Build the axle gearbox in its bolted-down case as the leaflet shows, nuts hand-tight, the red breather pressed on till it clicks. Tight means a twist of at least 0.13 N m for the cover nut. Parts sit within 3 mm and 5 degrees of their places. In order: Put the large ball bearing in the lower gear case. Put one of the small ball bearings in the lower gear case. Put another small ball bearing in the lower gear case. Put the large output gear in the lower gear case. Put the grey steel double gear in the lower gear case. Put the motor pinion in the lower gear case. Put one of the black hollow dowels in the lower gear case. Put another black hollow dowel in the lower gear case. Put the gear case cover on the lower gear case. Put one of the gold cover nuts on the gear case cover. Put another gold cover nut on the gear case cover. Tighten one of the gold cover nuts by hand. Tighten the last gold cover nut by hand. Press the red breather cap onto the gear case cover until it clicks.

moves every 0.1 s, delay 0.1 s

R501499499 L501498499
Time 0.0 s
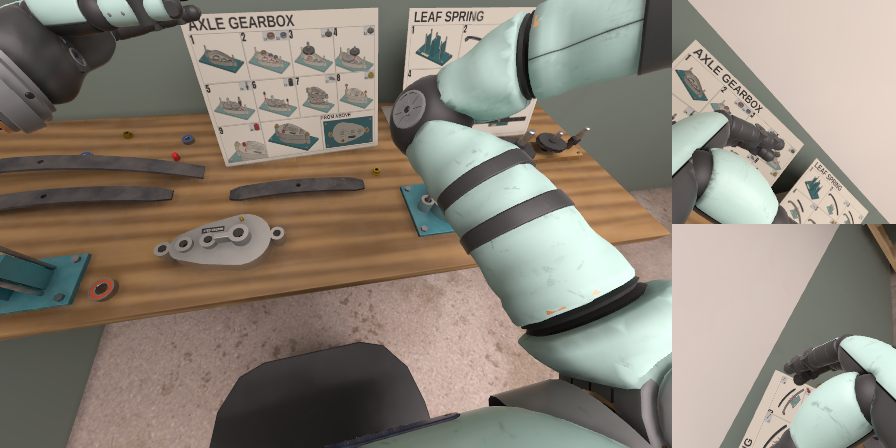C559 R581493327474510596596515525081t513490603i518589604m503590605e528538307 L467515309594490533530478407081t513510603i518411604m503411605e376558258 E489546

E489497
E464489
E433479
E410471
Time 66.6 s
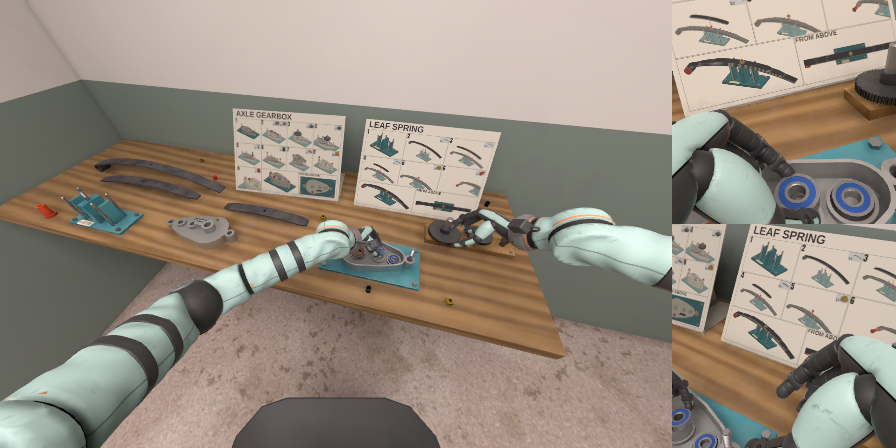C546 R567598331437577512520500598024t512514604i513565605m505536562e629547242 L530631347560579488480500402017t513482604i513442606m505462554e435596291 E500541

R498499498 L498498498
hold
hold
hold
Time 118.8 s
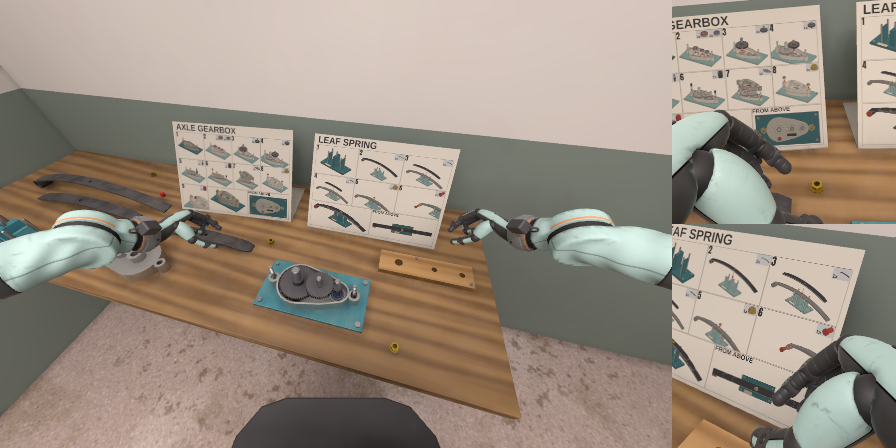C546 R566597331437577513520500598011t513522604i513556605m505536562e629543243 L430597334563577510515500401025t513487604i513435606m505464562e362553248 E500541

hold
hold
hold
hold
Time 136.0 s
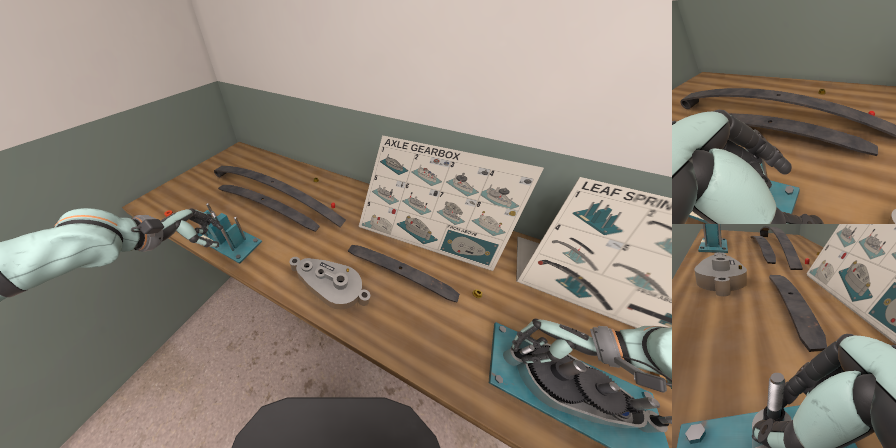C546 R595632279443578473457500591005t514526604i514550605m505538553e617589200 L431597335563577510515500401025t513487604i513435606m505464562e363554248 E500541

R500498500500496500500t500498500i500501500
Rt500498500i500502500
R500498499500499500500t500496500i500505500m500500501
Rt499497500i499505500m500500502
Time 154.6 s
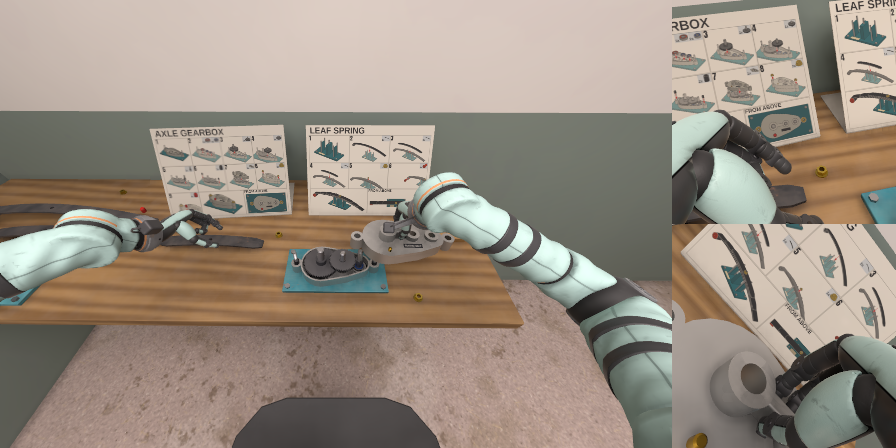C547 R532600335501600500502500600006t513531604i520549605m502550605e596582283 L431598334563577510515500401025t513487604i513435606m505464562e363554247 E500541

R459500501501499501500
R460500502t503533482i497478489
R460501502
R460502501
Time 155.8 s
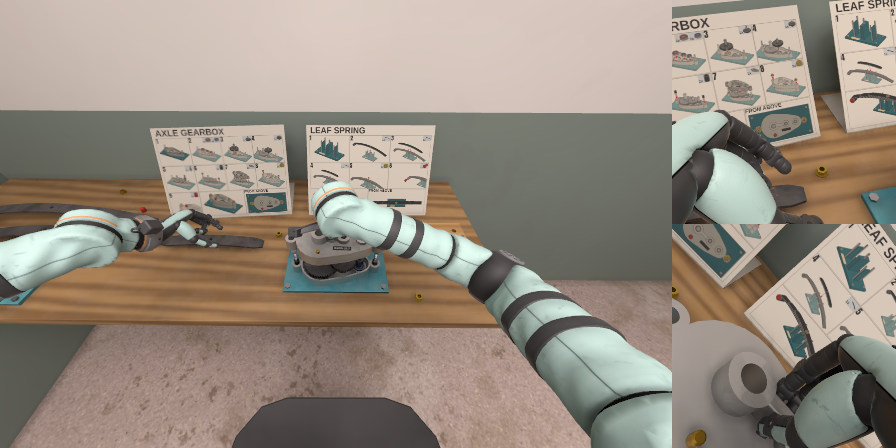C547 R496606339500600500501500600006t513531604i517549605m502549605e565584294 L431597334563577510515500401025t513487604i513435606m505464562e363554247 E500541

hold
R502496499
hold
Rt502533481i499477488m502486493
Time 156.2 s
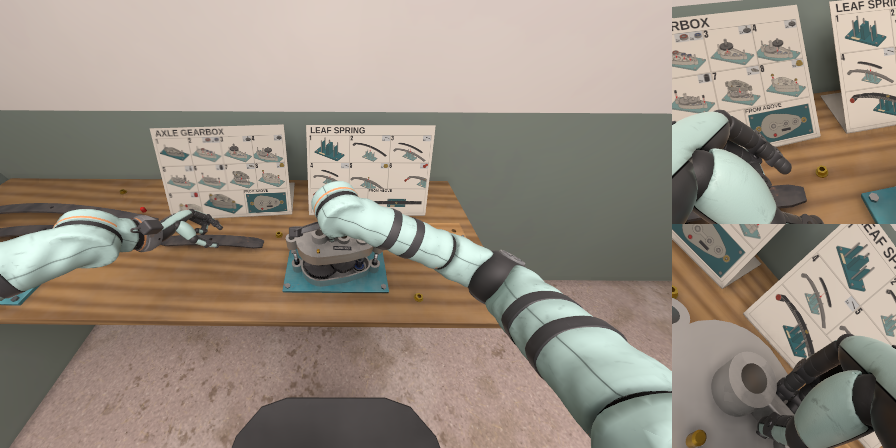C547 R497606339500600500501500600006t513531604i517549605m502549605e566584294 L431598334563577510515500401025t513487604i513435606m505464562e363554247 E500541

hold
hold
R500501498501499498500
R500505498502498496500
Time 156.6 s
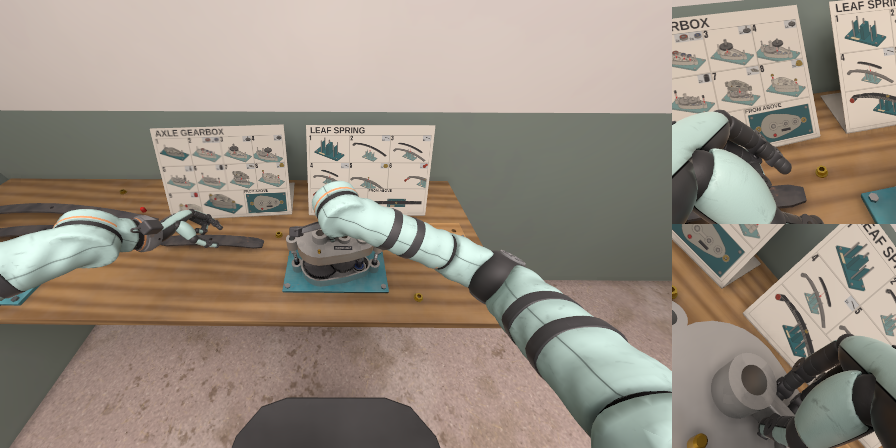C547 R497607339501600500500500600006t512531604i518549605m500549605e565584294 L431598334563577510515500401025t513487604i513435606m505464562e363554247 E500541

R500506498m504485492
R501506498
R501506499
R501506499
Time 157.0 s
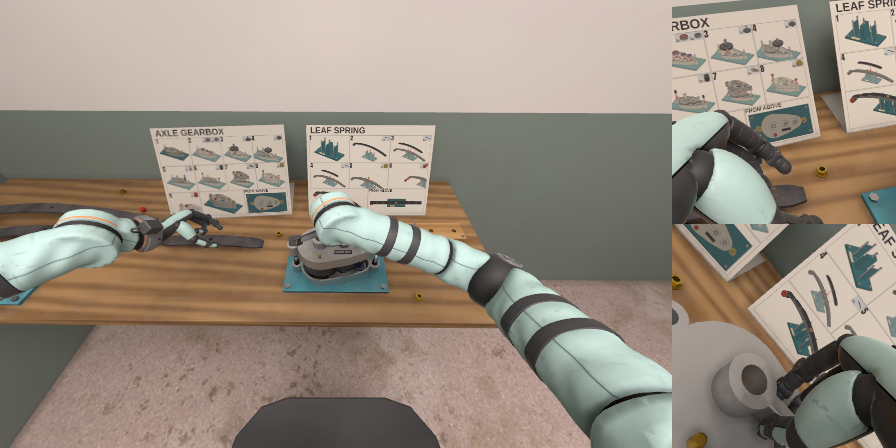C547 R497611339504600501499499600006t512531604i518549605m500549605e565585293 L431598334563577510515500401025t513487604i513435606m505464562e363554247 E500541

R501506498
R501507498
R501507499
R501506499
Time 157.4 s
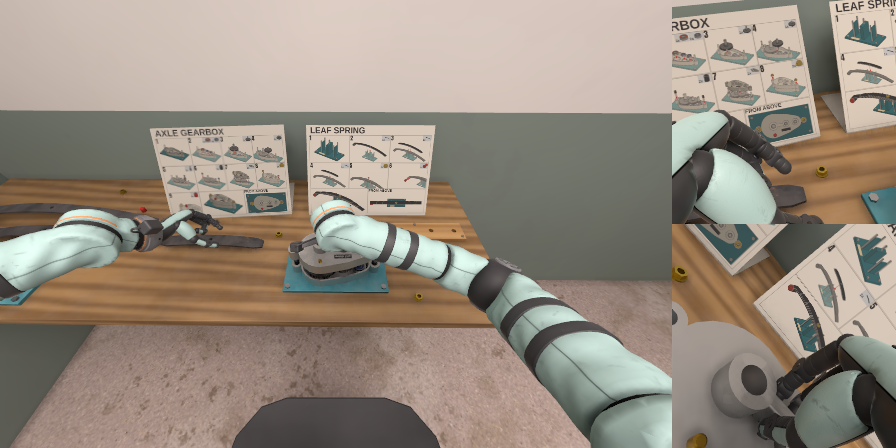C547 R497616339504600501499499600006t512531604i518549605m500549605e566587292 L431598334563577510515500401025t513487604i513435606m505464562e363554247 E500541

R501506498
R501507498
R501507498
R501507499
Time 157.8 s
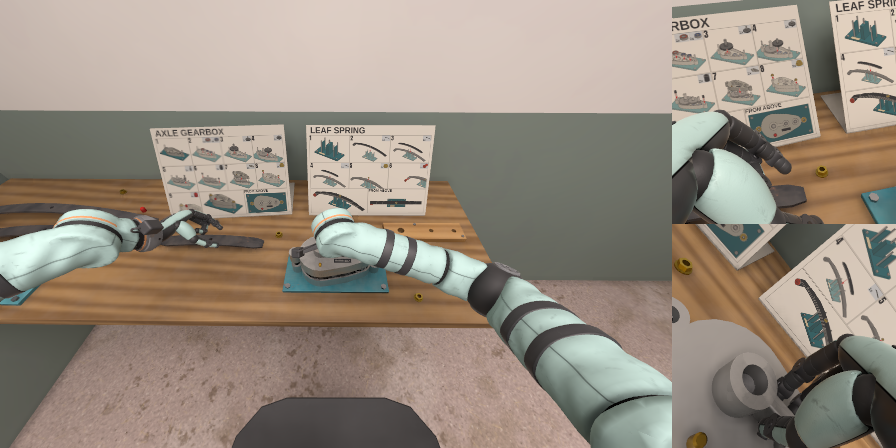C547 R497620339504600501499499600006t512531604i518549605m500549605e566589291 L431598334563577510515500401025t513487604i513435606m505464562e363554247 E500541

R501507499
R501505498
R501502498
Rt502533481m504484491
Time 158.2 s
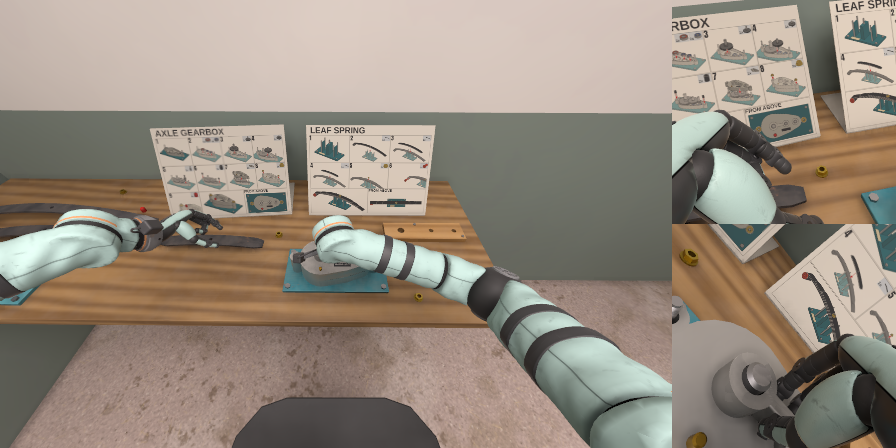C547 R497624339504600501499499600006t512531604i518549605m500549605e566590290 L431598334563577510515500401025t513487604i513435606m505464562e363554247 E500541

hold
R501497499m503485492
Rm500487494
R501499499t500525489i498483492m500491496
Rt500508498i499495498m500497499
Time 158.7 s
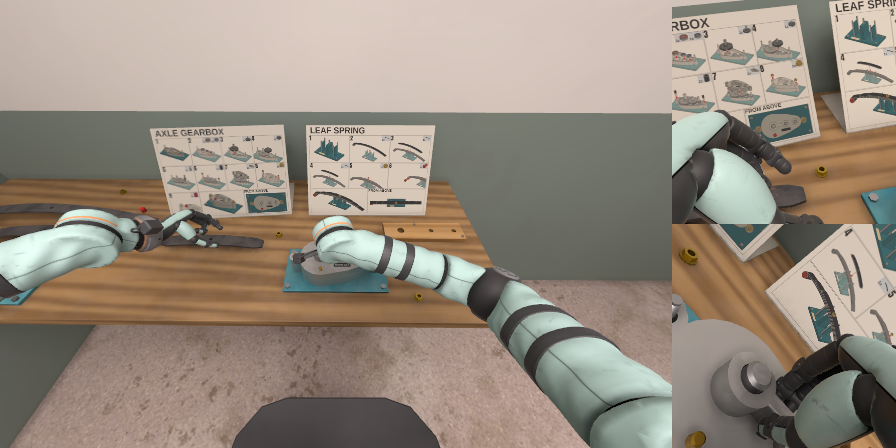C547 R497624339504600501499499600006t512531604i518549605m504549605e566590290 L431598334563577510515500401025t513487604i513435606m505464562e363554247 E500541

Rt500499500i501501500m501500500
Rt501499500i503501500m500501500
Rt500499499i501502500m501502499
Rt500498500i501502500m500502500
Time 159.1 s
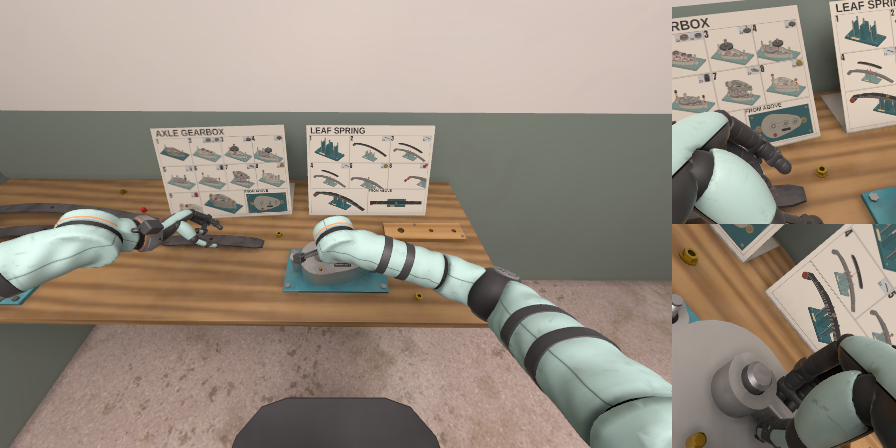C546 R497624339504600501499499600010t512528605i518551605m504551606e566590290 L431598334563577510515500401025t513487604i513435606m505464562e363554248 E500541

Rt500493500i500506500m500506500
Rt500491500i500508500m499508500
Rt500493500i500506500m499506500
Rt500497500i500502500
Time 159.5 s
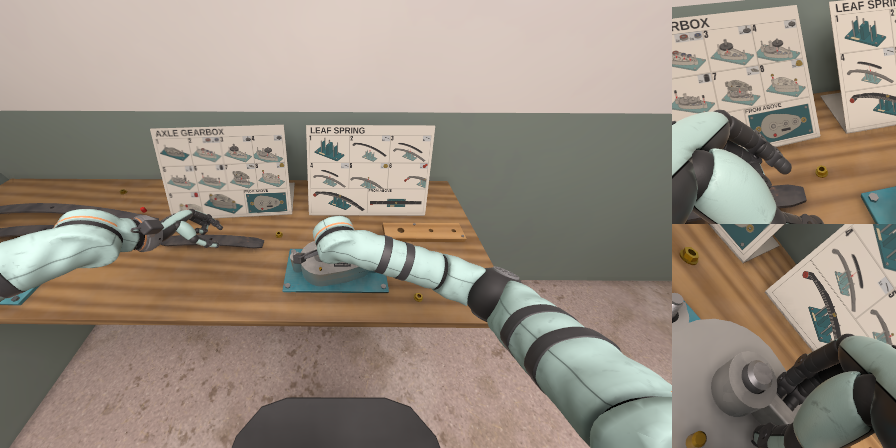C546 R497624339504600501499499600023t512521605i518558605m504557605e566590290 L431598334563577510515500401025t513487604i513435606m505464562e363554248 E500541

hold
hold
R501487499 L505504507499501504500t500497500i500504500
R502475498500500501500 L510511516499502508500
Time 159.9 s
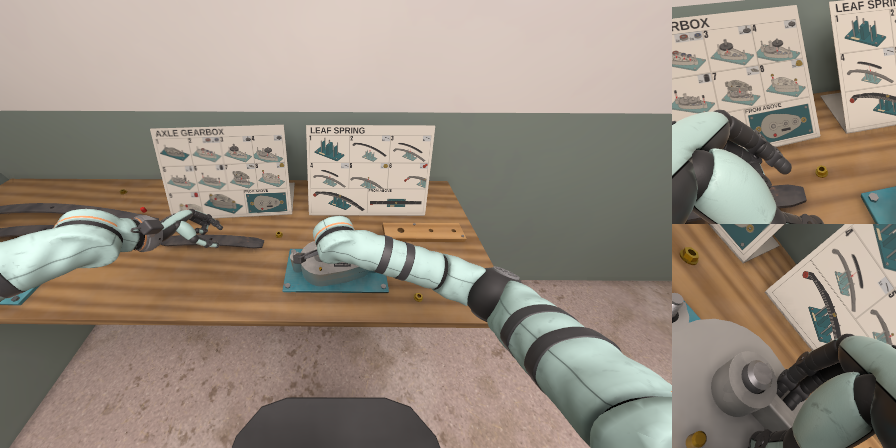C546 R497622339504600502499498600026t512520605i518558605m504559605e566590291 L431599336562578509514500401024t513486604i513435606m505464562e364556250 E500541

R513470498500502506500e514492503 L514516522499503512500t501492499i501509499m500500498
R527469497500504511500 L517520527498504514500t500499500i500503500m499500500
R546475496500505515500 L519521529498504515500t500499500i500499500m500500501
R562481494500505518500 L519520528499504516500i500497500m500500501
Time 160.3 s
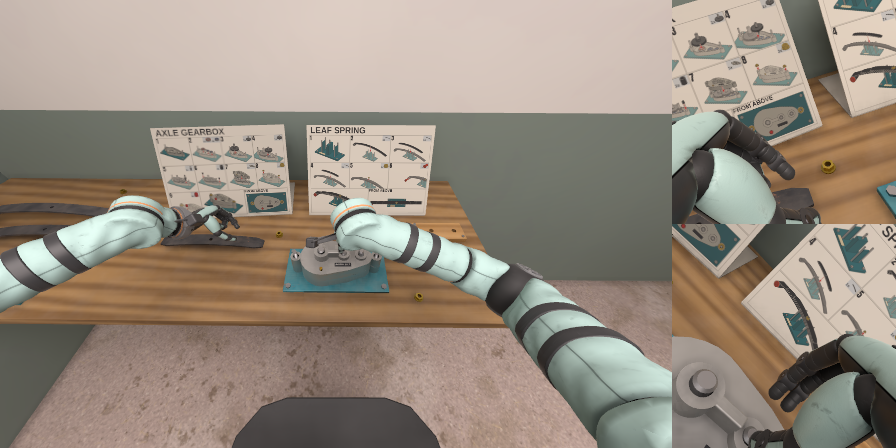C547 R508610338489599502504498600026t512520605i518558605m504559605e580588288 L438608347546589504508500400018t513482604i513440606m505464562e372567265 E500541

R569484492500505518500 L519520528499504516500
R569486492500505518500 L518521528499504516500
R568487493500505518500 L517522529500504516500
R567487493501505518500 L516522529500504516500
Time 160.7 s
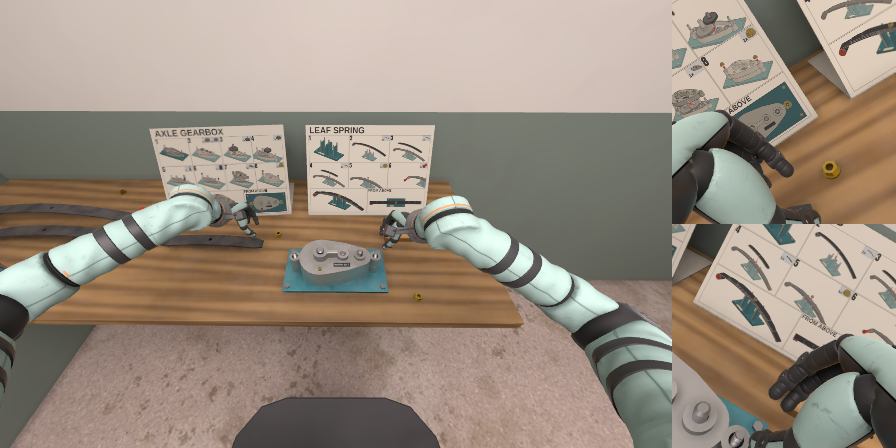C547 R536604334462592505512499599026t512520605i518558605m504559605e607588267 L445619360524597500501500400018t513482604i513439605m505464562e385574280 E500541

R567488493502505517500 L515521526500503515500
R565488493502505517500e534489441 L514518523501503513500
R556489493502504515500e522492451 L511515519501503511500
R543491495502503511500e513494464 L508512515501502508500
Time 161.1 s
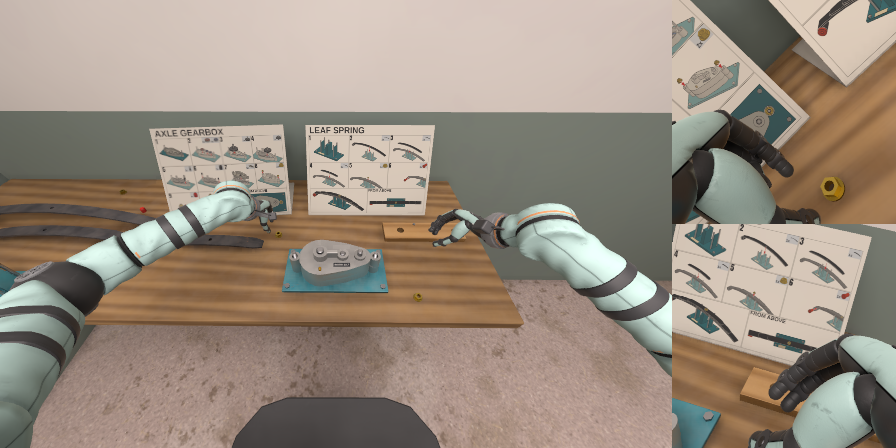C547 R562598331441580511519500598026t512520605i518558605m504559605e622583242 L450627370504600499496499400018t513482604i513439605m505464562e399577291 E500541

R524495497501502506500 L504506508501501505500
L500501502
R499498499500501500500
R499498499
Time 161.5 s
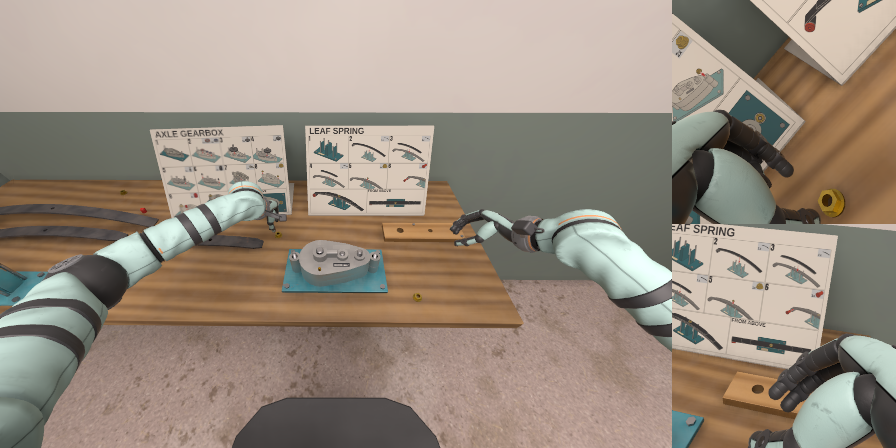C546 R568598330437576513521500598026t512520605i518558605m504559605e623582237 L452630373500600500495500400018t513482604i513439605m505464562e402578293 E500541

hold
hold
R499499499
R498500499
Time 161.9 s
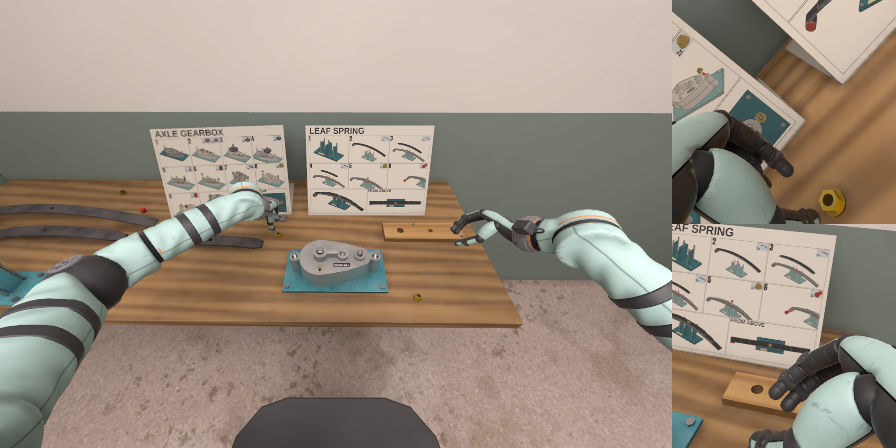C546 R568598330437576514521500598026t512520605i518558605m504559605e623582237 L452629373500600500495500400018t513482604i513439605m505464562e402578293 E500541

hold
hold
hold
L499505501500487500500t500498500i500501500
L499511503500474499500t500494499i500506499m500500499
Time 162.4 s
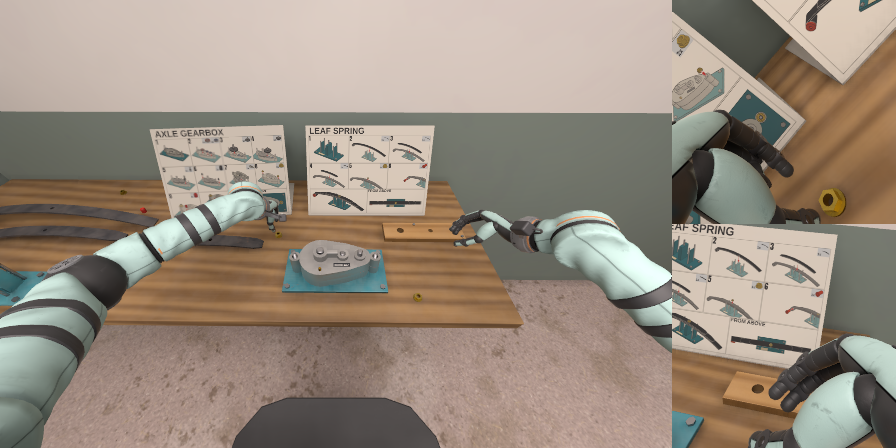C546 R568598330437577514521500598026t512520605i518558605m504559605e623582237 L452630373500600500498500400018t513482604i513439605m505464562e404579293 E500541

L500516504501472500500t500499500i500501500m500499500
L500519503501475500500t500494499i500505499m500500499
L500520501501485500500t500502501i500499501m500500501
L500519499
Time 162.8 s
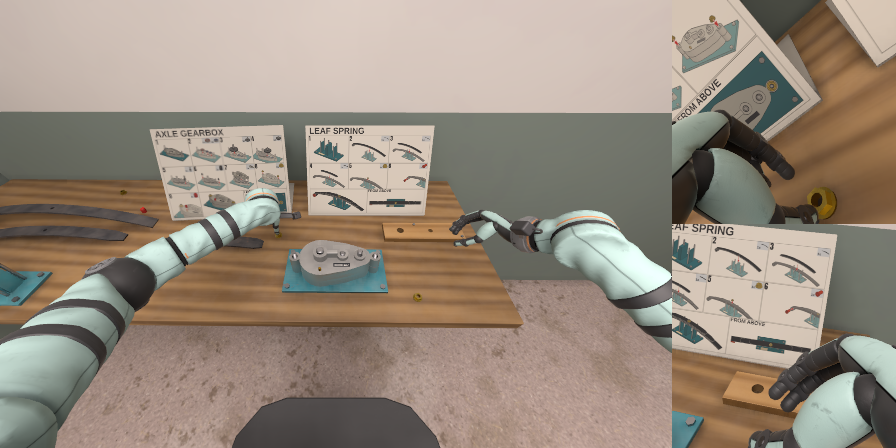C546 R568598330437576514521500598026t512520605i518558605m504559605e623582237 L451638375501600500535500406012t513478604i513442605m505463562e413584294 E500541

L499511498500499500500
hold
hold
hold
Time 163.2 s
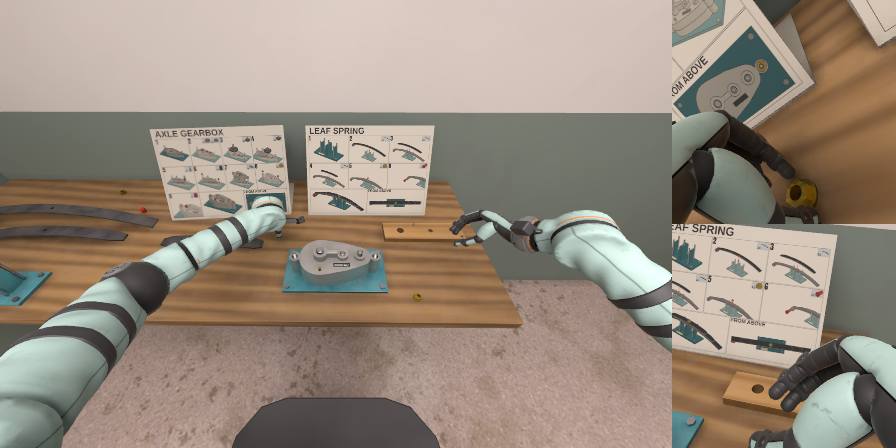C546 R568598330437576514521500598026t512520605i518558605m504559605e623582237 L452642375501600500537500407016t513481605i513441606m505464563e414585294 E500541

R499498499 Lt500496500i499504500
Lt500493500i500507500
hold
Lt500494499i501508499
Lt500494499i501508499
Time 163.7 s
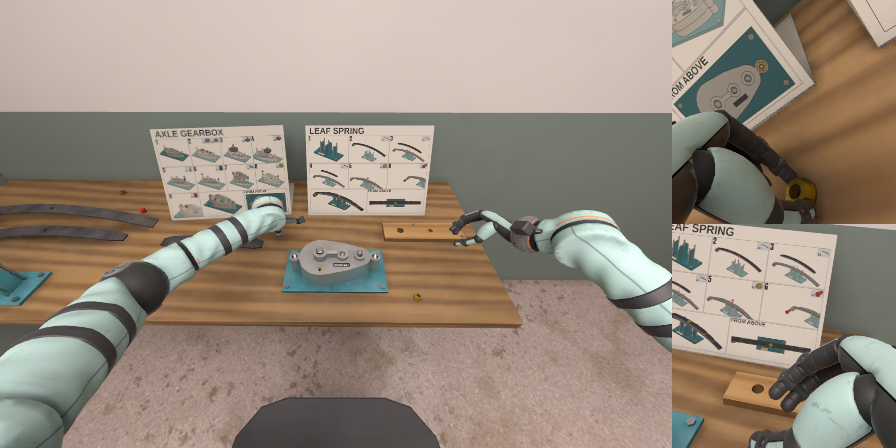C546 R568598330437576514521500598026t512520605i518558605m504559605e623582237 L452642375501600500537500407007t513475605i513447606m505464563e414585294 E500541

Lt500497499i500504499
Lt501492498i501509497m500500498
Lt501486496i502514495m500500497
Lt501484494i502515494
Lt501483495m500500497
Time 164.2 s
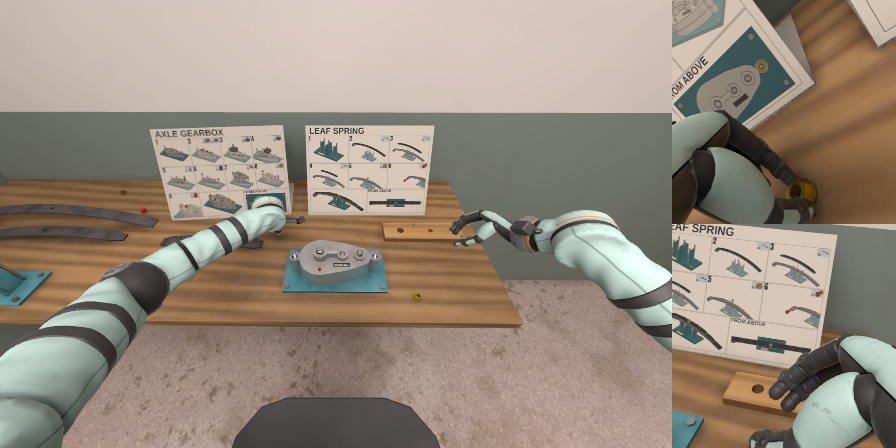C546 R568598330437576514521500598026t512520605i518558605m504559605e623582237 L452642375501600500537500407004t513473604i513449605m505463560e414585294 E500541

Li503515495
Lt502484495m500500497
hold
L499498499
L500493499m500500497
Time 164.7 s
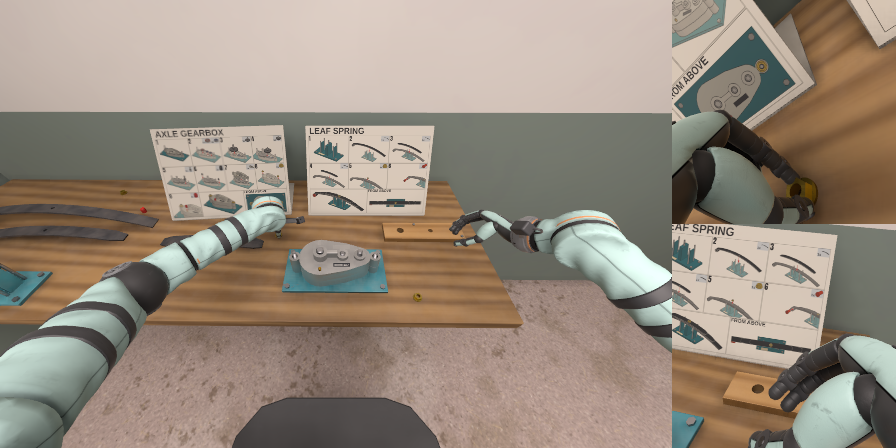C546 R568598330437576514521500598026t512520605i518558605m504559605e623582237 L452642375501600500537500407004t513473605i514449606m505463557e414585294 E500541

L501485498
L504476491500499500500
L509471482500498500500m500499498e490493500
L514470473
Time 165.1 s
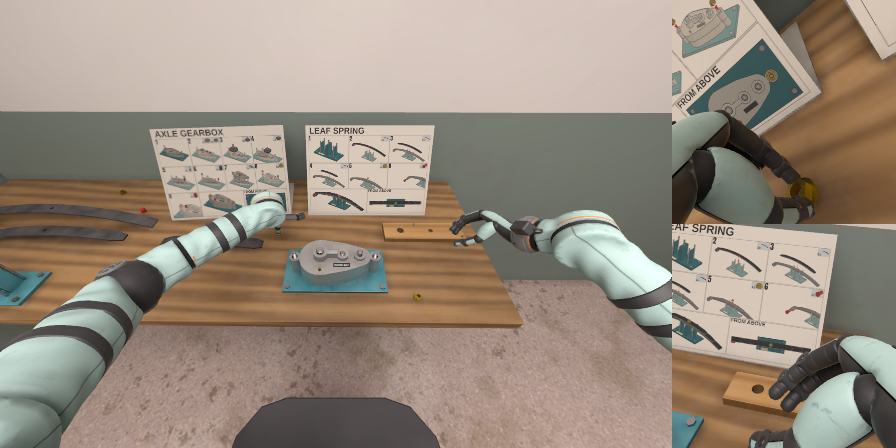C546 R568598330437576514521500598026t512520605i518558605m504559605e623582237 L453635372501600500538500408004t513473605i515449606m505463554e411583294 E500541

L518470467499498500500
L519471464
L520472463499498500500
L521476463499497501500
